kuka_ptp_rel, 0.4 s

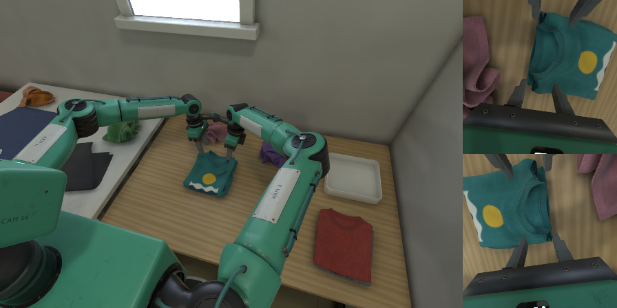R joints 87 17 -110 65 110 -69 -47, 685 -73 75, -14 17 -98, 99 0 -14, 48. L joints 85 15 -105 63 106 -72 -46, 688 51 76, -14 -17 -98, -99 0 14, 48. Torso joints 626. Base. Camera 59 -304 871, 60 22 -77, 28 -96 -5

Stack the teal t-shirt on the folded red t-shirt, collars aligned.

R: PTP_REL {A1 -0.27, A2 0.10, A3 -0.02, A4 0.08, A5 -0.22, A6 0.22, A7 0.00}
L: PTP_REL {A1 -0.26, A2 0.16, A3 -0.01, A4 0.08, A5 -0.19, A6 0.20, A7 -0.08}
